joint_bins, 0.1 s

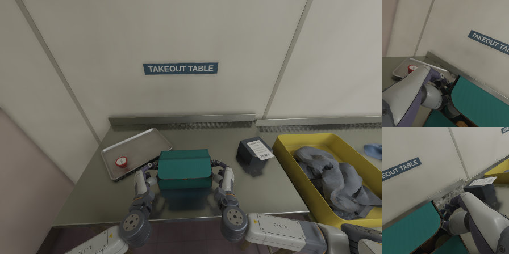R joints 28 42 -77 125 -46 -79 156, 491 -99 105, 77 53 -36, 62 -75 23, 8, tips 15 38 124, 25 64 126, 6 57 125, -10 43 56, -22 42 51. L joints 9 39 -56 126 -49 -68 146, 490 113 107, 77 -52 -36, -62 -75 -23, 8, tips 14 -34 124, 25 -61 127, 5 -53 125, -10 -43 56, -22 -42 51. Torso joints 793. Camera 133 -4 615, 77 -3 -63, -4 -100 0

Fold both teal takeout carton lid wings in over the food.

128 128 128 128 128 128 128 0 128 128 128 128 128 128 128 128 128 128 128 128 128 128 128 128 128 128 128 127 128 128 0 131 126 127 128 127 128 128 129 127 128 128 128 128 128 128 128
